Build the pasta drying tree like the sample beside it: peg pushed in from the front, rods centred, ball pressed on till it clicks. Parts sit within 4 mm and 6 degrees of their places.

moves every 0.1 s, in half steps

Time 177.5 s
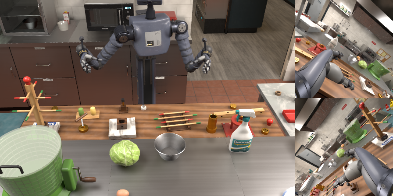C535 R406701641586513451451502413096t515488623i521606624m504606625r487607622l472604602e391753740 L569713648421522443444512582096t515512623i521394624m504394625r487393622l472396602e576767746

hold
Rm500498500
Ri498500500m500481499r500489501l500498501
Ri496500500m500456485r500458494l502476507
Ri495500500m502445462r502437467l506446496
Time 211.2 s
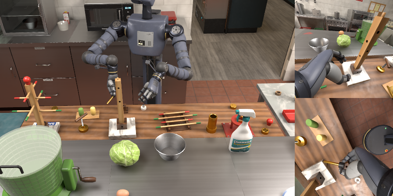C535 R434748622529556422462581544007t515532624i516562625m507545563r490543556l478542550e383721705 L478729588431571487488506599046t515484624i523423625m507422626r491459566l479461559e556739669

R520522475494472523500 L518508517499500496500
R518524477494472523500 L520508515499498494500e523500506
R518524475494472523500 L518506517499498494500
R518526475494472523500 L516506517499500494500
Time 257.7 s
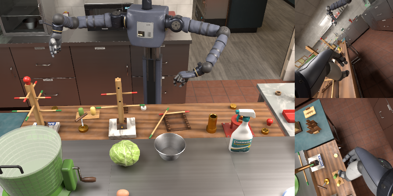C535 R340689656517563424443569545018t515523624i515570625m507543574r490540566l479539559e352673754 L540748650456589491590544495020t515471625i524436626m506436626r491460566l479461559e621681709

hold
hold
hold
hold
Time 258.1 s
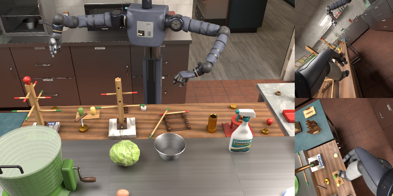C535 R340689656517563424443569545018t515523624i515570625m507543574r490540566l479539559e352673754 L540749650456589491590544495020t515471625i524436626m506436626r491460566l479461559e621681709

B500500502
B500500511
B500500524
R505498497 L502500500 B500500539
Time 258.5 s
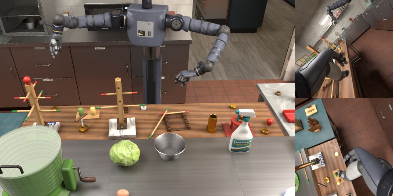C535 R344689651520563425442570543018t515523624i515570625m507543574r490540566l479539559e352673749 L544748652456589490590544498020t515471625i524436626m506436626r491460566l479461559e623681713

L504500501 B500500551
B500500560
R502500498 B500500566
L502500502 B500500570
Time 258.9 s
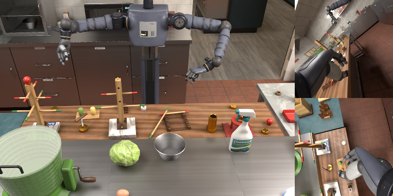C535 R367689626533563429435569532018t515523624i515570625m507543574r490540566l479539559e357673724 L564748663459589482589544514020t515471625i524436626m506436626r491460566l479461559e630681737

R500500500 B500500572
B500500570
B500500566
B500500558
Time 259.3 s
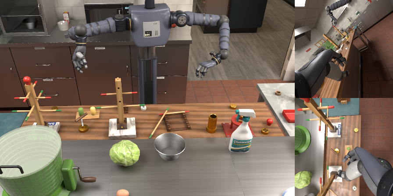C535 R400689602547563438430569517018t515523624i515570625m507543574r490540566l479539559e369673696 L584748680464589474584544532020t515471625i524436626m506436626r491460566l479461559e633681767

B500500548
R496500501 B500500536
L496498499 B500500522
R496500501 L496498497 B501500509
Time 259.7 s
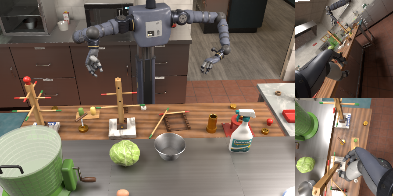C535 R420689592554563444428569509018t515523624i515570625m507543574r490540566l479539559e378673682 L593748692467589469579544542020t515471625i524436626m506436626r491460566l479461559e632681784

R493500503 B508500501
L498500498 B521500499
B536500499
B548500500
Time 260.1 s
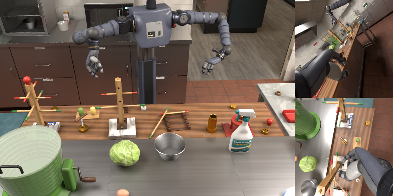C535 R421688586554562443429570508018t515523624i515570625m507543574r490540566l479539559e380673674 L595748685467589469579544542020t515471625i524436626m506436626r491460566l479461559e634681775

B555500500
B557500500
B554500500
B547500500
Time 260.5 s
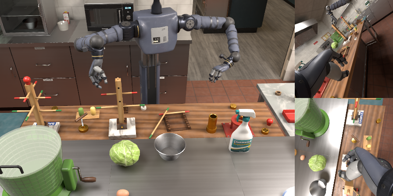C535 R429689560554563444428569509018t515523624i515570625m507543574r490540566l479539559e388673651 L603749659467589470579544542020t515471625i524436626m506436626r491460566l479461559e641681752

R499496506 B536500500
B522500500
B508500499
B500500495
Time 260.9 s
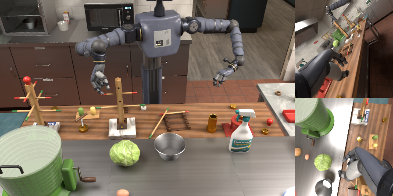C535 R433690549554563444428569509018t515523624i515570625m507543574r490540566l479539559e391673640 L606749648467589470579544542020t515471625i524436626m506436626r491460566l479461559e645681741

B498500487
B499500478
R497502495 B500500470
B501500463
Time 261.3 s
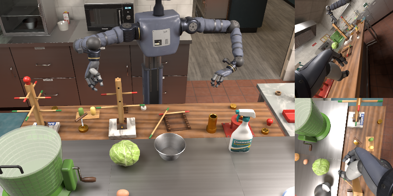C535 R424689555551563441429569512018t515523624i515570625m507543574r490540566l479539559e386673648 L602748646466589471581544538020t515471625i524436626m506436626r491460566l479461559e645681734

R498502500 L498500498 B501500455
B500500449
R497498506 L498498502 B499500443
B500500438
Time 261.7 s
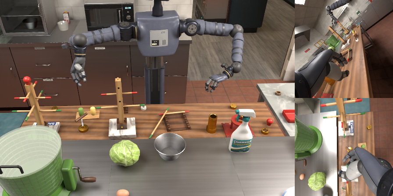C535 R397689571541563434432569524018t515523624i515570625m507543574r490540566l479539559e376673667 L588748630461589477587544524020t515471625i524436626m506436626r491460566l479461559e645682712

B500500432
B500500428
R498500500 B500500425
B500500422
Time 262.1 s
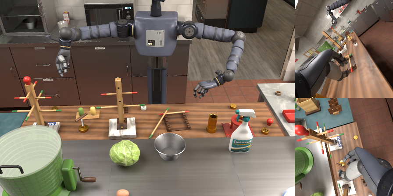C535 R370689594527563427438569536018t515523624i515570625m507543574r490540566l479539559e367673697 L569749616458589485590544507020t515471625i524436626m506436626r491460566l479461559e640682682

B500500420
B500500419
B500500419
B500500419
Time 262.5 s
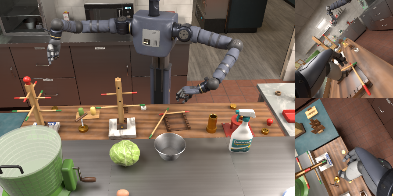C535 R339689637506563422450569552018t515523624i515570625m507543574r490540566l479539559e365673732 L537748603455589497588544482020t515471625i524436626m506436626r491460566l479461559e625682650

B500500420
B500500423
B500500426
R502500500 L500500500 B500500430
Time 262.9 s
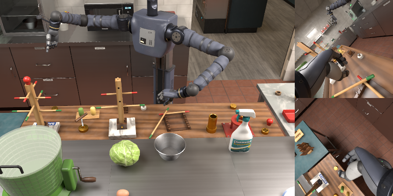C535 R323689679488563423464569562018t515523624i515570625m507543574r490540566l479539559e371673766 L507748599456589508581544462020t515471625i524436626m506436626r491460566l479461559e604682624

B500500434
B500500439
B500500445
R500500498 B500500452
